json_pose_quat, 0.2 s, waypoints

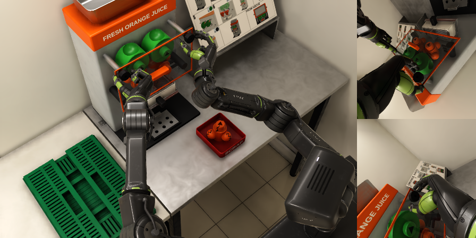R 686 -125 405, 100 -1 0, -1 -100 5, 45, tips 16 17 124, 24 77 125, 6 76 125, -10 40 61, -22 40 55. L 686 131 405, 100 1 0, -1 93 37, 46, tips 15 -17 125, 24 -77 126, 6 -78 125, -10 -41 61, -21 -39 55. Base. Camera -80 509 1305, 48 -36 -80, -62 -78 -2
{"right": {"position": [0.686, -0.125, 0.405], "rotation": [0.020, 0.707, 0.016, 0.706], "gripper": 0.045, "thumb": [0.016, 0.017, 0.124], "index": [0.024, 0.077, 0.125], "middle": [0.006, 0.076, 0.125], "ring": [-0.010, 0.040, 0.061], "little": [-0.022, 0.040, 0.055]}, "left": {"position": [0.686, 0.131, 0.405], "rotation": [0.692, 0.129, 0.697, 0.138], "gripper": 0.046, "thumb": [0.015, -0.017, 0.125], "index": [0.024, -0.077, 0.126], "middle": [0.006, -0.078, 0.125], "ring": [-0.010, -0.041, 0.061], "little": [-0.021, -0.039, 0.055]}, "base": [0.000, 0.000, 0.000]}

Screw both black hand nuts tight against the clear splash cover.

{"right": {"rotation": [0.184, 0.681, 0.180, 0.686], "middle": [0.007, 0.076, 0.125], "ring": [-0.010, 0.040, 0.062], "little": [-0.022, 0.039, 0.058]}, "left": {"position": [0.686, 0.131, 0.407], "rotation": [0.706, -0.036, 0.706, -0.033], "gripper": 0.045, "middle": [0.007, -0.077, 0.125], "ring": [-0.010, -0.040, 0.066], "little": [-0.021, -0.040, 0.058]}}
